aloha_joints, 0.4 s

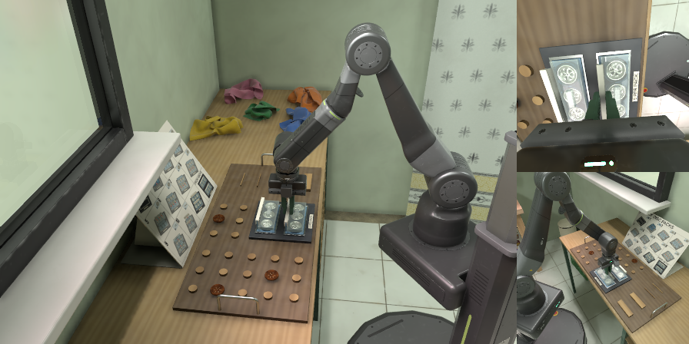R joints -57 41 99 0 40 92, 355 334 62, 0 0 -100, -58 -82 0, 10. Torso joints 434. Base. Camera -664 884 938, 77 -35 -53, -44 -90 -5
[-0.994, 0.713, 1.722, -0.003, 0.706, 1.611, 0.09, 0.434, 0.000, 0.000, 0.000]

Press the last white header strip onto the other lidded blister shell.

[-0.995, 0.735, 1.725, -0.003, 0.679, 1.612, 0.00, 0.433, 0.000, 0.000, 0.000]
